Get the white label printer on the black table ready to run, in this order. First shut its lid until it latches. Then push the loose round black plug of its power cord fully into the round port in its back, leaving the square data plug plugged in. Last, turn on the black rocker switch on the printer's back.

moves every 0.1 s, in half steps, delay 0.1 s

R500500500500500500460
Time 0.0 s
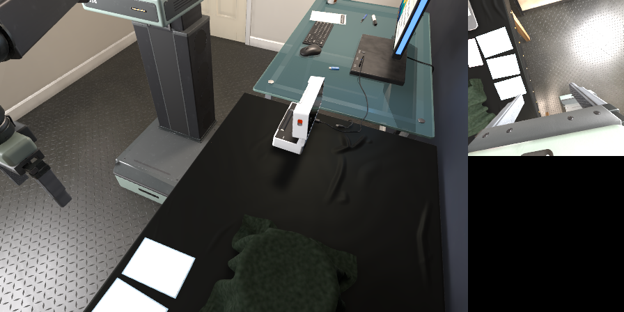C549 R405616325500600500409500541110e404549349

R506500503500500500460
R514500508500500500460
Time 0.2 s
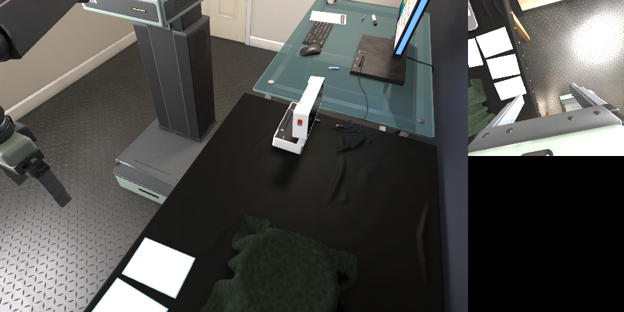C549 R405616325500600500409500541110e404549349

R530500515
R545500525500500500460
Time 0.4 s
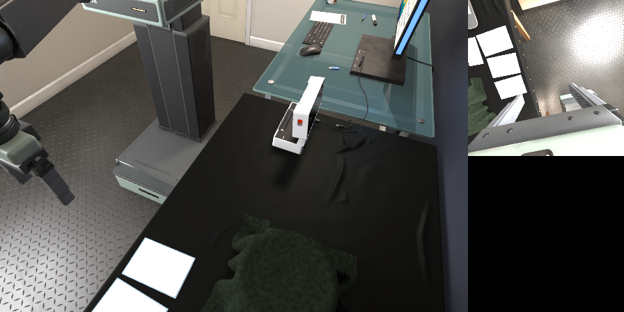C549 R407616326500600500409500541093e405549350

R565500536500500500460
R582500544500500500460
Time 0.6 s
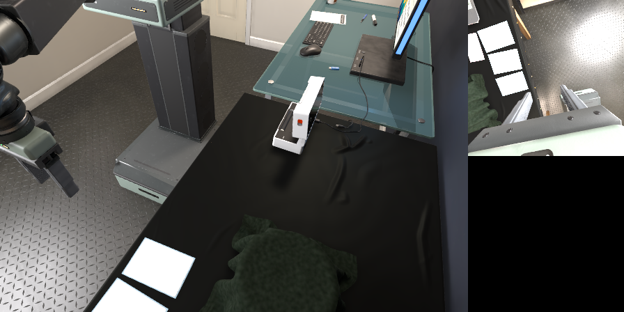C549 R413616329499600500409499541054e410549353

R590500549500500500461
R592500551
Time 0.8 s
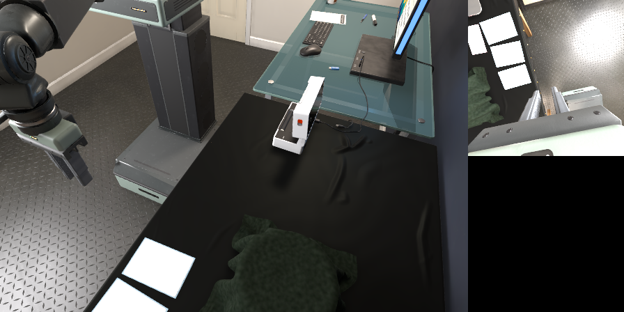C549 R423616334499600500409499541014e418549358

R592500551
R594500550
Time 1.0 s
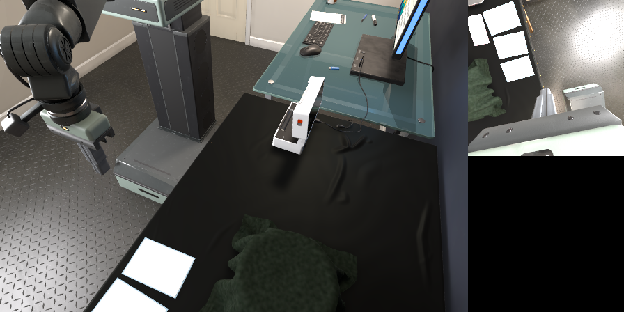C549 R433616340499600500409499541000e427549363

R594500550
R592500551
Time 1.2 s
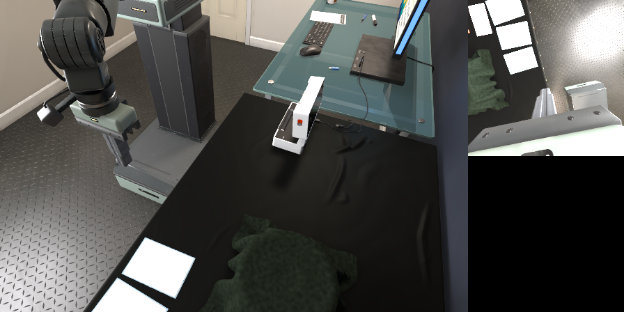C549 R446616347499600500409499541000e440549371

R592500551
R595500551
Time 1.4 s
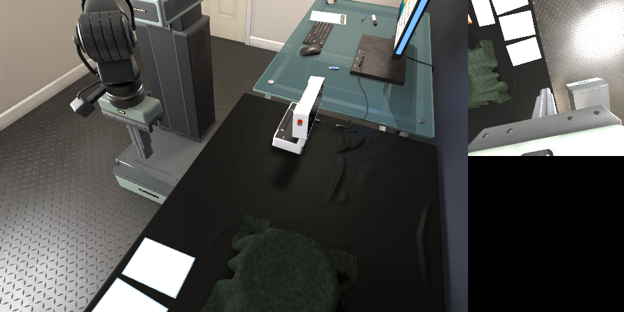C549 R454616352499600500409499541000e444549374

R594500550
R594500550
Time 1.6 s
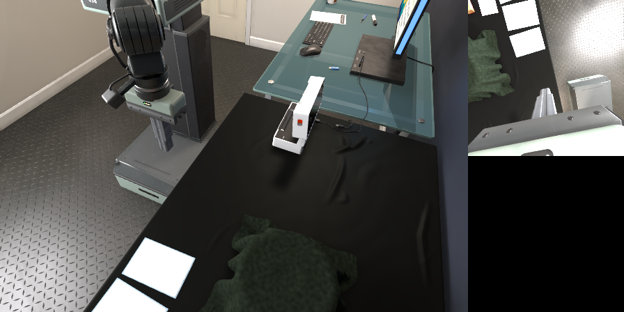C549 R467616359499600500409499541000e458549382

R595500551
R595500551
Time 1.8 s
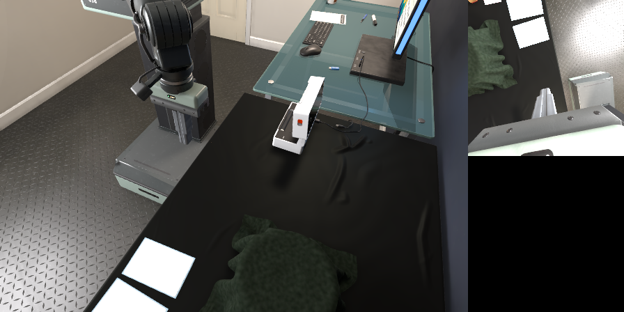C549 R475616363499600500409499541000e462549384

R592500551
R592500551
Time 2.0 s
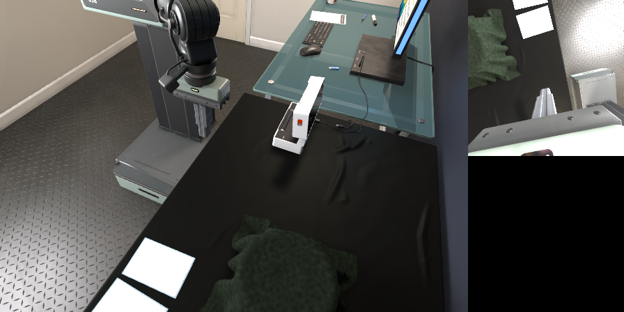C549 R488616370499600500409499541000e475549391

R594500550
R594500550
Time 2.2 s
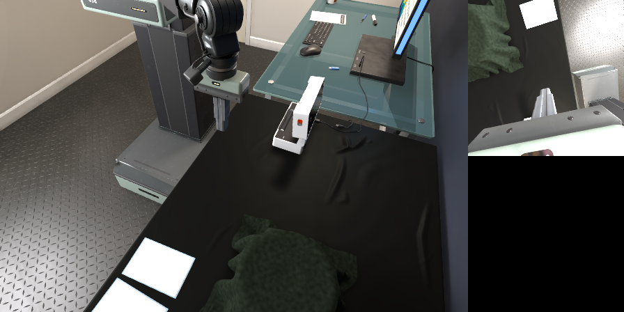C549 R496616374499600500409499541000e480549394

R594500550
R595500551500502497500
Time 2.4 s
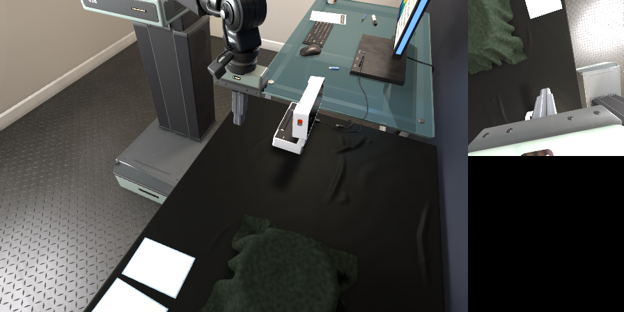C549 R506616380499600500409499541000e489549398

R595500551
R592500551501500499500
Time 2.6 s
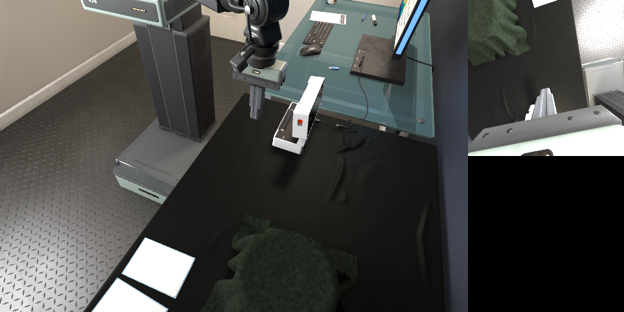C549 R517616386499600499409500542000e498549403

R592500551
R594500550
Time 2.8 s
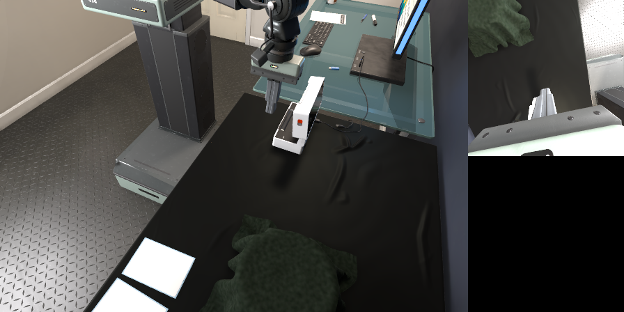C549 R530616393499600500409499542000e512549410

R594500550
R595500551
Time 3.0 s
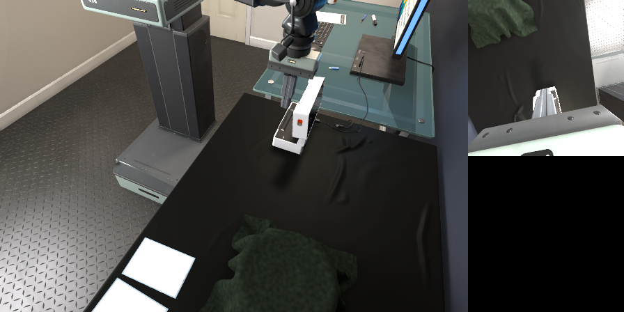C549 R537616397499600500409499542000e516549412

R595500551
R592500551
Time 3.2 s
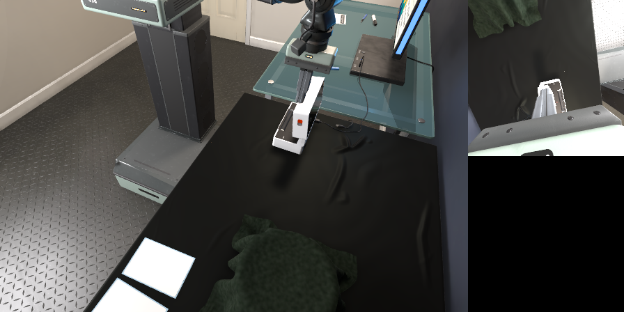C549 R548616403499600500409499542000e526549417

R592500551
R594500550
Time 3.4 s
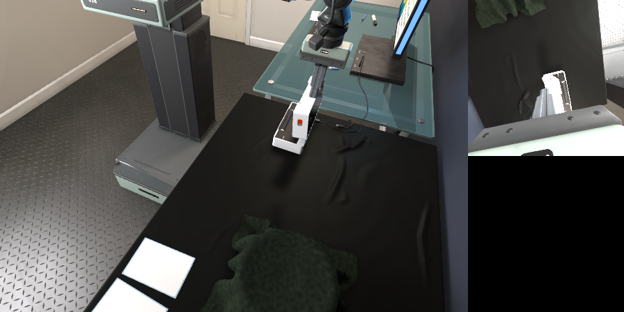C549 R561616410499600500409499542000e540549424

R592500549
R591500550
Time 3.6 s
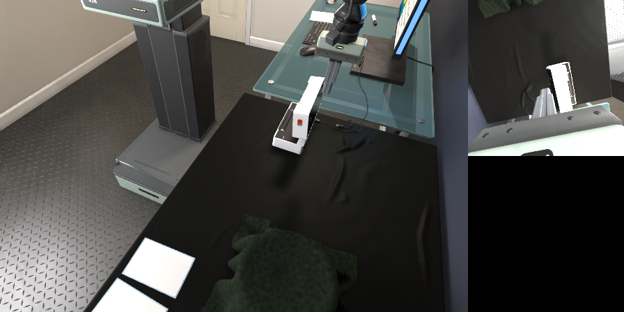C549 R569616414499600500409499542000e545549426

R581500546
R568500536
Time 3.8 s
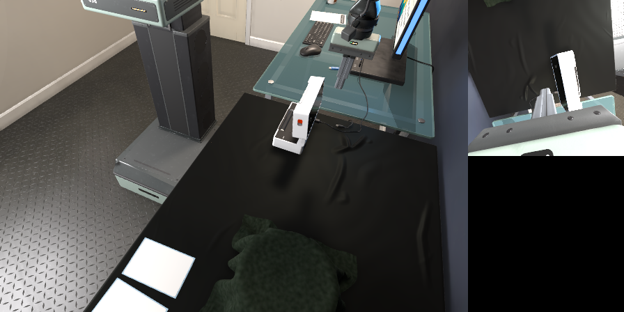C549 R581616421499600500409499542000e559549432

R548500525
R531500517
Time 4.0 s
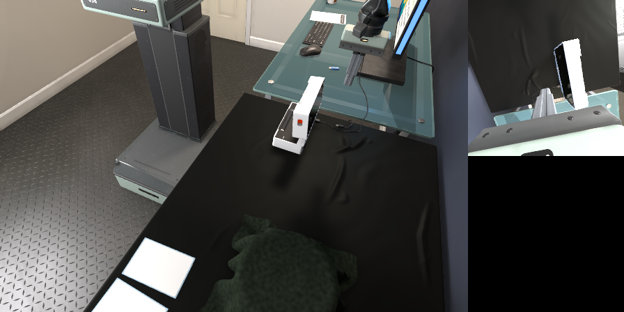C549 R587616424499600500409499542000e564549435

R514500508
R506500503
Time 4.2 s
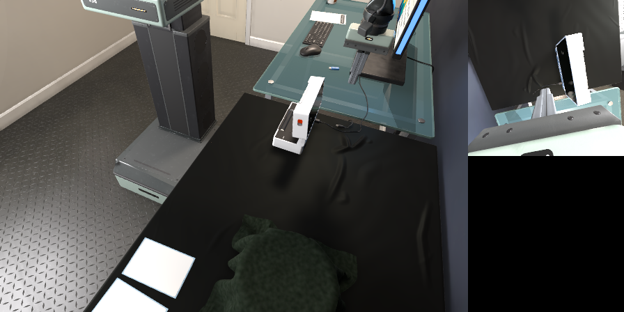C549 R589616425499600500409500542000e566549435

R501500501
hold
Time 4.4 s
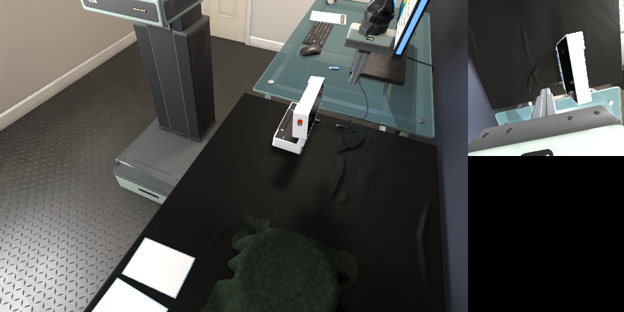C549 R589616425500600500409500542000e566549435

hold
R500504500
R500516500e499516499
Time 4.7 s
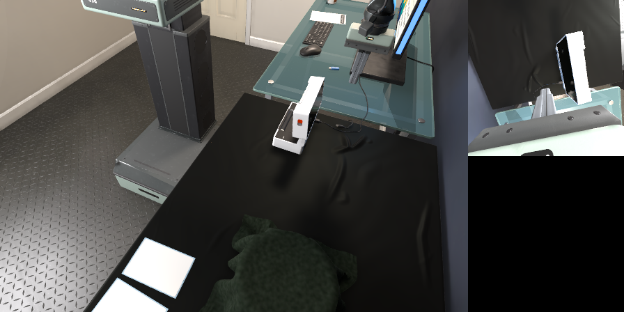C549 R589616425500600500409500542000e566549435

R500530500e499532499
R499544499e499540499
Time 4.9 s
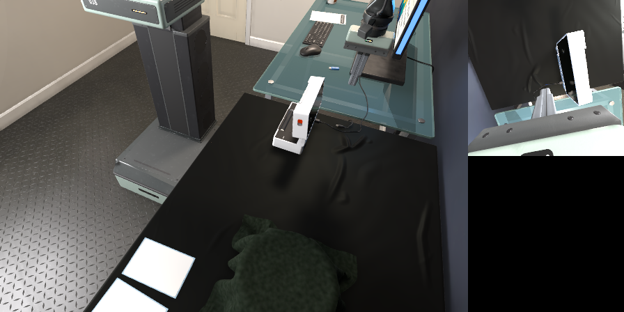C549 R589620425500600500409500542000e566553435

R499556499e499544499
R500558500e500544500
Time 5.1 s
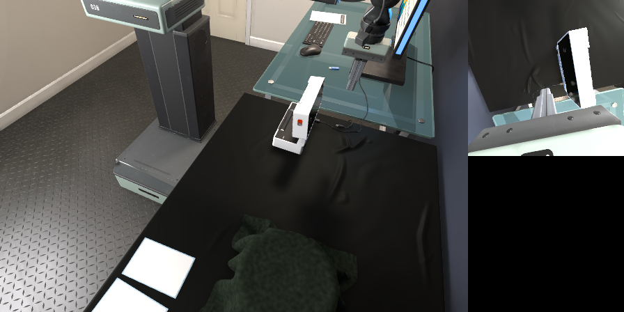C549 R589623425500600500409500542000e566555435

R500556500e500542500
R500556500e500542500
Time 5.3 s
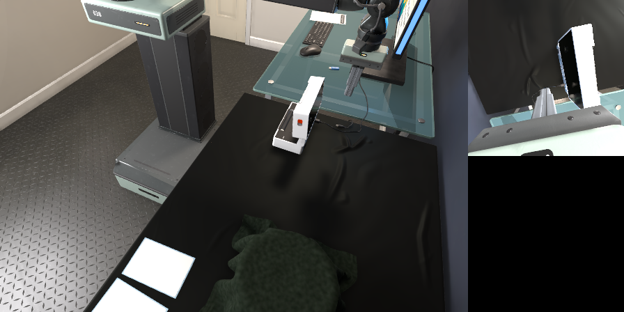C549 R589628425500600500409500542000e566560435

R500556500e500544500
R500556500e500544500
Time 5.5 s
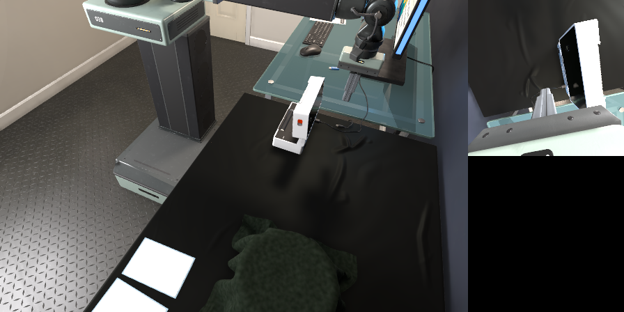C549 R589633425500600500409500542000e566565435

R500552500e499542501
R500542500e497542500
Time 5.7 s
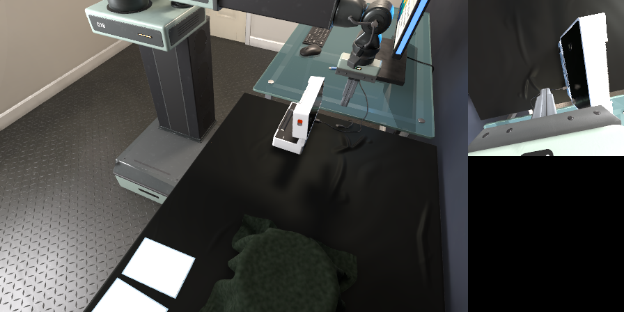C549 R589640425500600500409500542000e566573435

R500526500e497526500
hold
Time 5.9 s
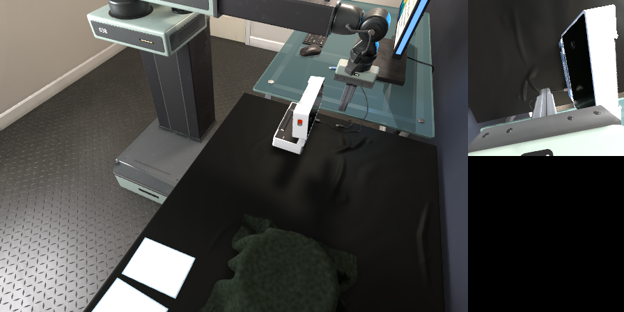C549 R589643425500600500409500542000e566575435

hold
hold
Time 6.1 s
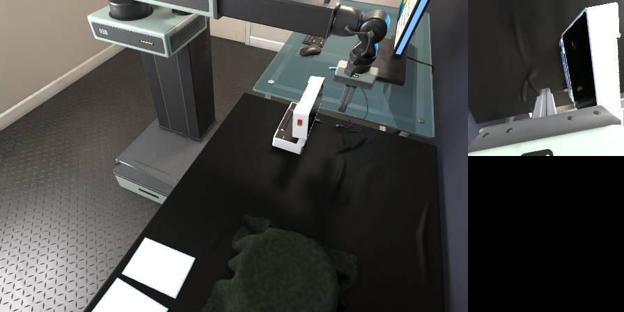C549 R589643425500600500409500542000e566576435

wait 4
R493500501500498500500
R484500502500492500500
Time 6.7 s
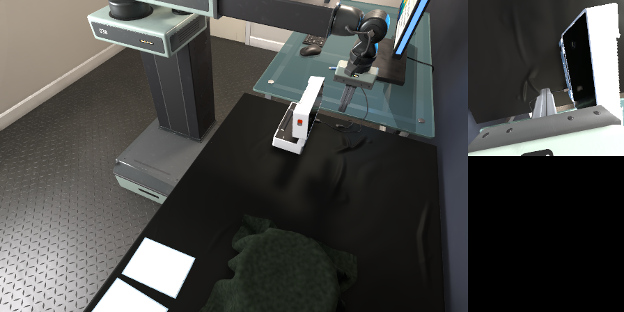C549 R589643425500600500409500541000e565576435

R470498505500484500500
R456500505500476500500
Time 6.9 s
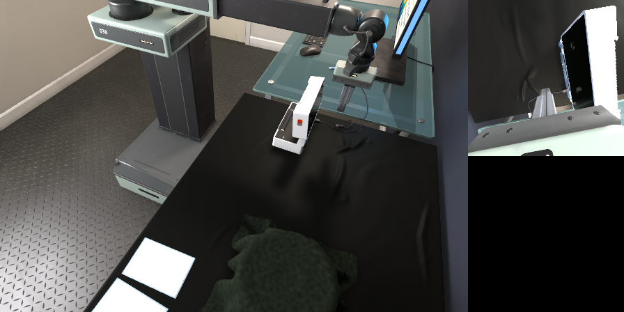C549 R587643425500600500408500539000e564576436

R445500505500470500500
R439500508500466500500
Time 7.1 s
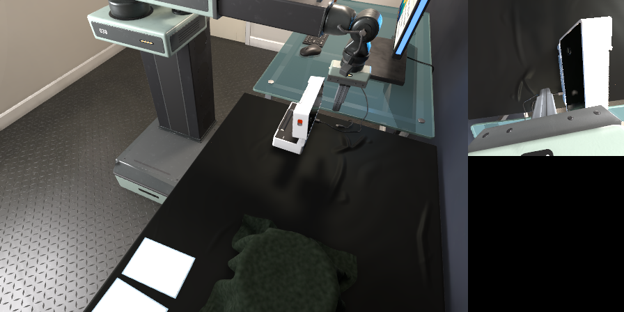C549 R582643426500600500405500531000e560576436

R444498512500464500500
R449498515500464500500
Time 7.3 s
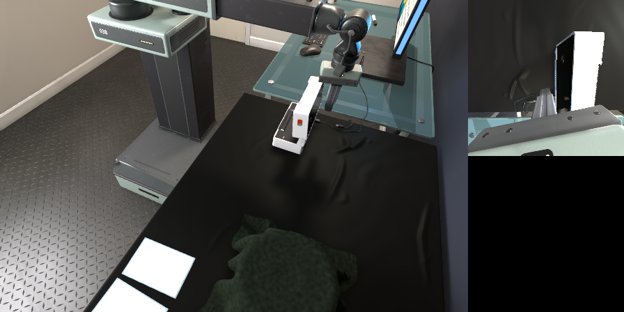C549 R576643427500600500402500518000e553576438

R455500517500464500500
R458500517500464503500
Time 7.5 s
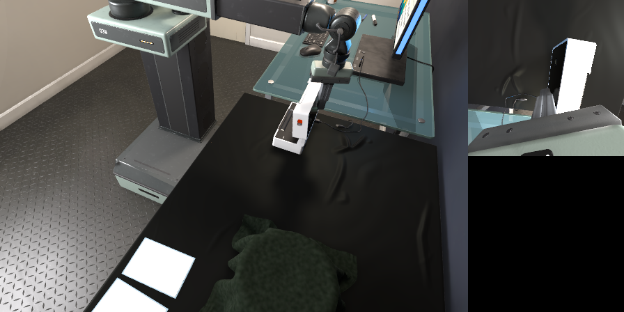C549 R570643428501600500400501504000e547576439

R461500517500466503500
R459500519500466500500
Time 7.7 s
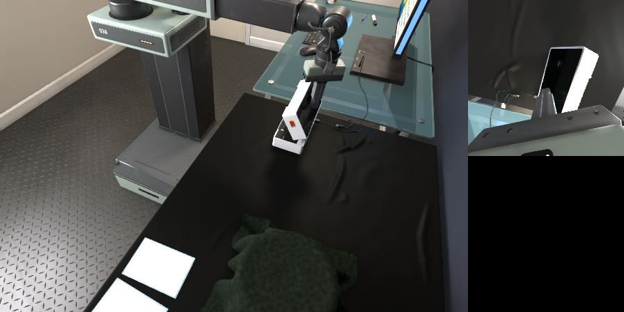C549 R565643430500600500400500490000e543576441

R459500519500466500500
R459500519500466500500
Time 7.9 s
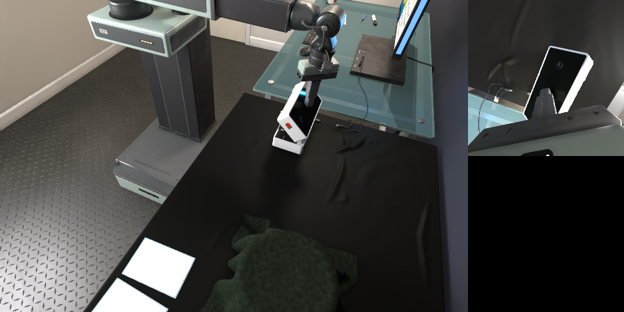C549 R561643432500600500403500477000e538576443

R463500517500468500500
R466500514501472501500
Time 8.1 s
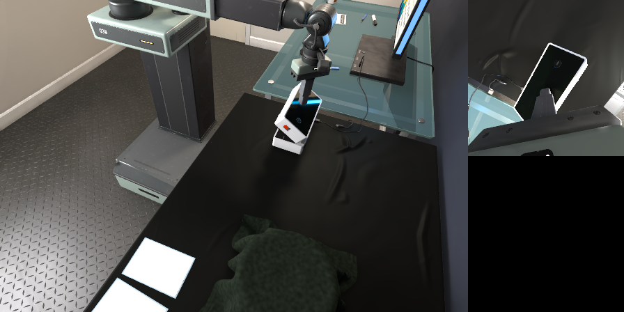C549 R557643434501600500406500465000e534576446

R476500510500480503500
R485500507499488501500
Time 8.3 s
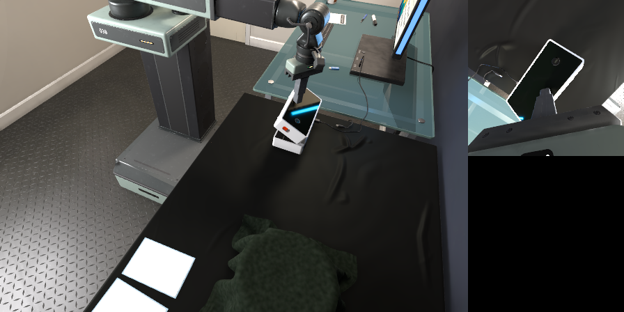C549 R553643436501600500411501454000e530576447

R493500504500494500500
hold
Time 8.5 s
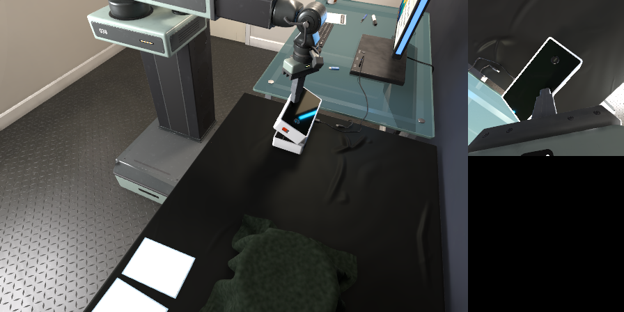C549 R551643437500600500413500450000e529576448

hold
R500502500
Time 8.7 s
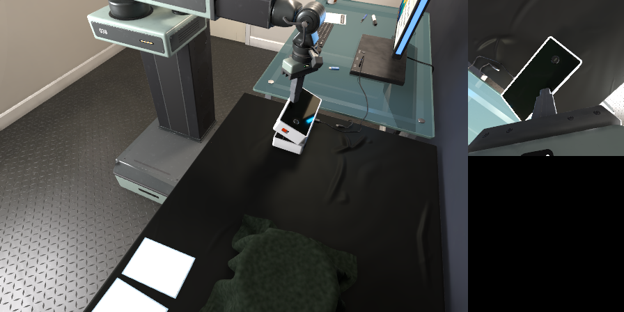C549 R551643437500600500414500449000e528576448

R500510500e500512500
R500526500e500526500
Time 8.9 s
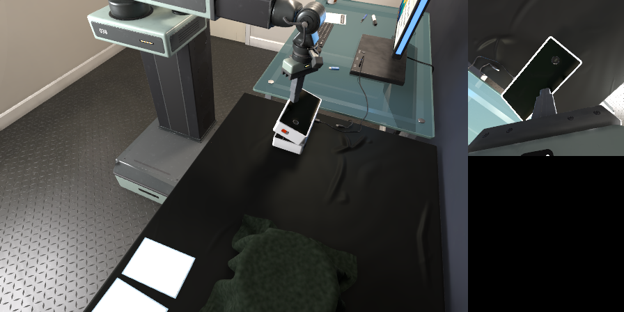C549 R551643437500600500414500449000e528577448

R500540500e500538500
R500544500e500544500
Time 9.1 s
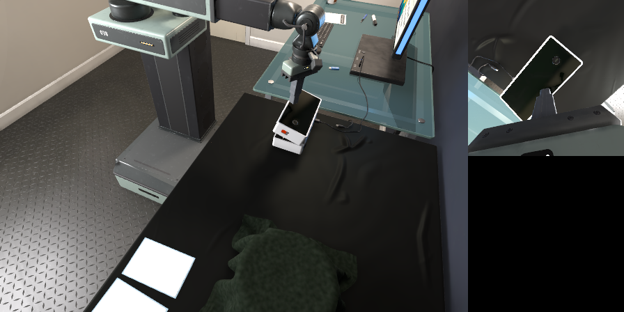C549 R551645437500600500414500449000e528578448

R500536500e500538500
R500522500e500522500
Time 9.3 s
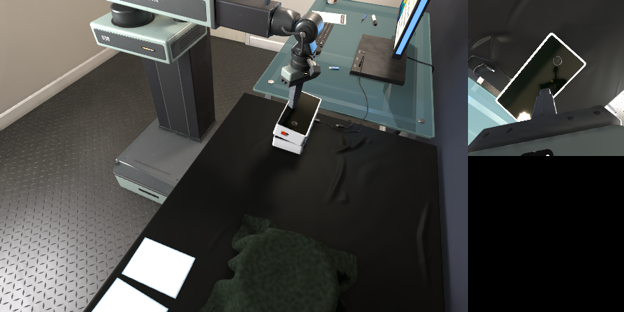C549 R551650437500600500414500449000e528583448

hold
R500500500500500500510
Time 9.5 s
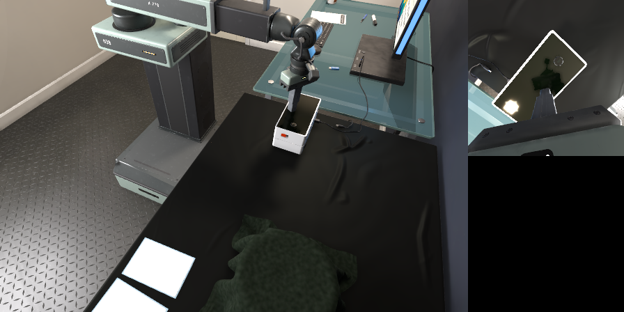C549 R551653437500600500414500449000e529586448

R500500500500500500505
hold
